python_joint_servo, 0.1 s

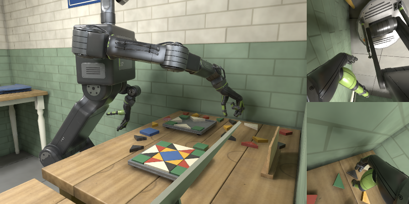R joints 81 -6 -100 60 53 -58 65, 579 126 867, 0 -1 -100, 97 25 -1, 32, tips 15 23 125, 24 71 125, 6 71 125, -10 40 66, -21 39 60. L joints -60 3 -2 141 0 -108 26, -62 194 754, -86 -22 -46, -38 -32 87, 96, tips 15 12 123, 21 -106 124, 4 -106 125, -13 -107 122, -28 -104 102. Torso joints 422. Base. Camera 478 -936 1135, -25 95 -21, 97 26 0
right.servo_j([1.418, -0.100, -1.754, 1.040, 0.928, -1.011, 1.143])
right.gripper.move(0.032)
right.move_thumb(0.015, 0.023, 0.125)
right.move_index(0.024, 0.071, 0.125)
right.move_middle(0.006, 0.071, 0.125)
right.move_ring(-0.010, 0.040, 0.066)
right.move_little(-0.021, 0.039, 0.060)
left.servo_j([-1.053, 0.049, -0.039, 2.462, 0.000, -1.882, 0.454])
left.gripper.move(0.096)
left.move_thumb(0.015, 0.012, 0.123)
left.move_index(0.021, -0.106, 0.124)
left.move_middle(0.004, -0.106, 0.125)
left.move_ring(-0.013, -0.107, 0.122)
left.move_little(-0.028, -0.104, 0.102)
torso.move(0.422)
base.move(0.000, 0.000, 0.000)

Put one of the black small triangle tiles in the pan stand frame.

right.servo_j([1.370, -0.124, -1.689, 0.958, 0.885, -0.996, 1.069])
right.gripper.move(0.033)
right.move_index(0.024, 0.070, 0.125)
right.move_little(-0.022, 0.039, 0.060)
